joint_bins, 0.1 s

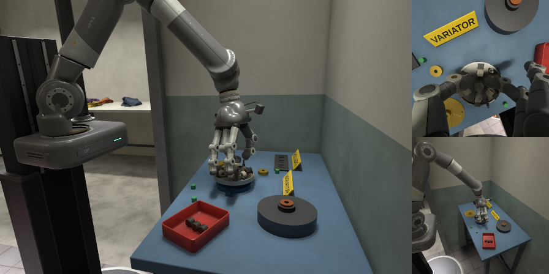R joints -48 27 -29 114 -7 38 120, 571 167 92, 23 -12 -97, -33 -94 3, 18, tips 0 -23 159, 30 96 176, 0 19 161, -30 96 176. Torso joints 763. Base. Camera 781 -529 361, -41 87 -26, 91 41 -4

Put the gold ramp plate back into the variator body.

140 120 142 130 129 130 93 28 128 129 128 128 129 127 128 128 127 128 131 126 128 128 128 128
